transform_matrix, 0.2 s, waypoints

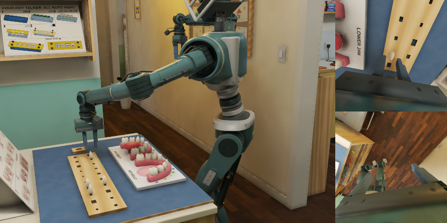R 335 -345 1165, 0 0 -100, 0 -100 0, 110. L 476 411 863, 0 -2 -100, 72 69 -1, 29. Base. Camera -327 1579 1371, 35 -90 -26, -93 -36 -2
right matrix: 1.000 0.000 0.001 0.335 0.000 -1.000 0.000 -0.345 0.001 0.000 -1.000 1.165; gripper: 0.110
left matrix: -0.690 0.724 0.000 0.476 0.724 0.690 -0.018 0.411 -0.013 -0.012 -1.000 0.863; gripper: 0.029
base: 0.000 0.000 0.000

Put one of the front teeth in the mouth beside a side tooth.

right matrix: 1.000 0.000 0.000 0.335 0.000 -1.000 0.000 -0.345 0.000 0.000 -1.000 1.165
left matrix: -0.685 0.728 0.008 0.478 0.728 0.685 -0.013 0.411 -0.014 -0.003 -1.000 0.836
